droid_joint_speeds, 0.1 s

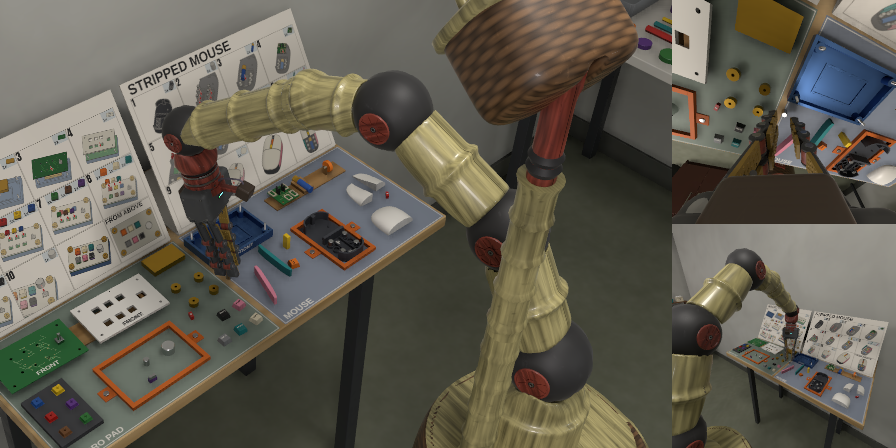R joints -23 27 21 75 -3 70 -10, 588 222 45, -21 -15 -97, 56 -83 1, 20. Torso joints 46. Base. Camera -556 874 1327, 59 -46 -67, -57 -82 6

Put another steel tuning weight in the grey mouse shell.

[0.00, 0.00, 0.01, 0.01, 0.00, -0.01, 0.01, 0.85, 0.000, 0.000, 0.000, 0.00]
